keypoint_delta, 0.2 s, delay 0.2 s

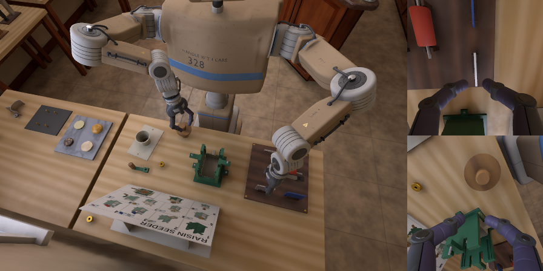R -115 769 464, 16 97 -19, 77 0 64, 28, tips 0 -23 146, 0 22 146. L 212 801 219, 0 100 0, -25 0 -97, 20, tips 0 19 146, 0 -18 147. Base. Camera 913, -4 88 48, 100 4 0

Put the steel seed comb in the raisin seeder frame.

R500500500497500497503500503t500500500i500500500 L505530497498500496500500505t500500500i500500500 B500500500
